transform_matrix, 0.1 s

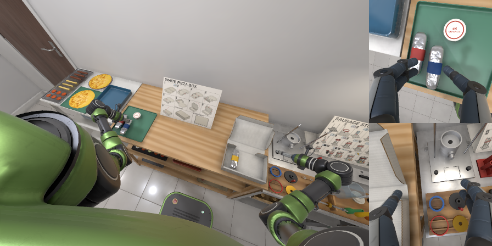R 559 -479 963, 55 -2 -83, -5 -100 0, 117, tips 0 -67 145, 12 67 147, -12 66 147. L 480 615 935, 32 21 -93, 12 -98 -18, 50, tips 0 34 145, 12 -33 146, -12 -33 147. Base. Camera 100 23 1736, 52 17 -84, 32 -95 0
right matrix: 0.831 -0.046 0.554 0.559 -0.040 -0.999 -0.023 -0.479 0.555 -0.003 -0.832 0.963; gripper: 0.117; thumb: 0.000 -0.067 0.145; index: 0.012 0.067 0.147; middle: -0.012 0.066 0.147
left matrix: 0.941 0.120 0.316 0.480 0.054 -0.976 0.209 0.615 0.334 -0.180 -0.925 0.935; gripper: 0.050; thumb: 0.000 0.034 0.145; index: 0.012 -0.033 0.146; middle: -0.012 -0.033 0.147
base: 0.000 0.000 0.000

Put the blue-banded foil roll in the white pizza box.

right thumb: 0.000 -0.067 0.146
left matrix: 0.938 0.130 0.321 0.479 0.062 -0.975 0.214 0.614 0.341 -0.181 -0.923 0.915; middle: -0.012 -0.032 0.147
